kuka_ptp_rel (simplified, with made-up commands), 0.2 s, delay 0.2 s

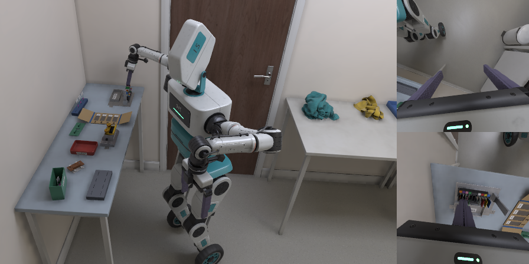R joints 103 125 -92 70 85 -84 -23, 94 -795 99, 18 -12 -98, 54 84 0, 0. L joints 5 118 7 95 120 -99 8, 351 489 313, 0 0 -100, 0 100 0, 128. Torso joints 380. Base. Camera 836 1172 1262, -46 -66 -60, -85 52 7

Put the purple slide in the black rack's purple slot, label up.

R: GRIP(9.0)
